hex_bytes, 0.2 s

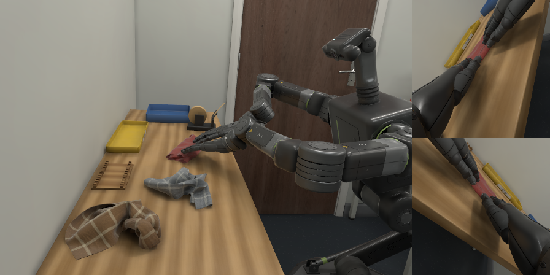R 79 454 1183, -23 97 9, -97 -22 -10, 30, tips 55 104 74, 26 144 97, 4 153 102, -18 145 98, -40 123 85. L 31 454 1025, -23 97 7, 74 22 -64, 29, tips 56 -104 74, 27 -143 97, 5 -154 102, -17 -145 97, -40 -123 85. Base. Camera 1231, 2 32 95, 100 -6 0

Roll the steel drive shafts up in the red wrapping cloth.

7EF83480D800800800B4B8008008008128008057FC80080E8008008008008008007ED7C780C800800800B66800800800800800800800800800800800800800800800800800800
